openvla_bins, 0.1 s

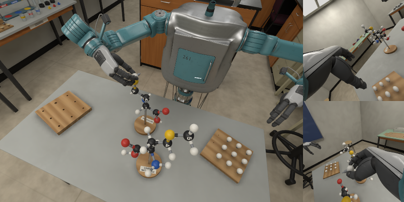R -66 -88 546, 71 31 63, 18 79 -59, 18, tips 16 30 124, 24 64 125, 7 64 126. L 450 60 580, -35 78 52, 60 -24 76, 88, tips 15 5 125, 24 -98 125, 6 -98 125. Base. Camera 779, 5 -64 -77

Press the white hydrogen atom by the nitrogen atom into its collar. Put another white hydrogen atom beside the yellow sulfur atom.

113 140 144 142 137 129 10 128 128 128 128 128 128 128 128 128 128 128 128 128 128 128 234 128 128 128 128 128 128 128 128 128 128 128 128
